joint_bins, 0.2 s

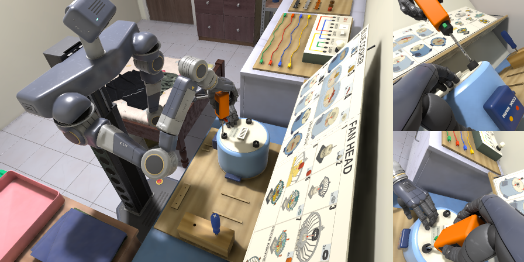R joints -1 82 -47 84 67 -95 10, 447 111 354, 0 0 -100, 44 90 0, 36, tips 19 19 125, 20 71 125, 3 69 125, -12 67 121, -27 66 109. L joints 77 -3 -37 107 80 -87 -75, 430 196 147, 51 -51 -69, -49 49 -72, 84, tips 15 3 124, 21 -97 125, 4 -97 125, -12 -97 122, -27 -96 107. Torso joints 592. Base. Camera 758 -603 1003, -37 60 -71, 90 42 -10

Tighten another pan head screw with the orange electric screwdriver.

128 128 128 127 129 128 126 54 127 131 127 129 127 127 128 128 128 128 128 128 128 128 128 128 128 128 128 128 128 128 183 128 128 128 128 128 128 128 128 128 128 128 128 128 128 128 128 128 128 128
